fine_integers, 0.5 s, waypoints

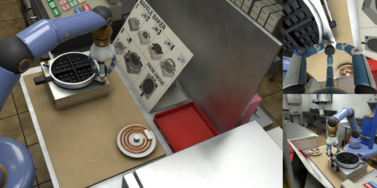R 566 190 127, 0 -1 -100, 60 -80 0, 38, tips 0 -27 147, 23 13 147, -23 14 146. Base. Camera 256 -578 938, 37 56 -74, 88 -46 8
56589,19010,12704,29765,9919,-64,3759,0,-2670,14662,2335,1337,14667,-2291,1385,14625,0,0,0

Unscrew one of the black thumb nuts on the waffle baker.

56539,18991,12691,30389,-7659,-50,3815,0,-2725,14649,2366,1352,14677,-2345,1395,14627,3,-19,0
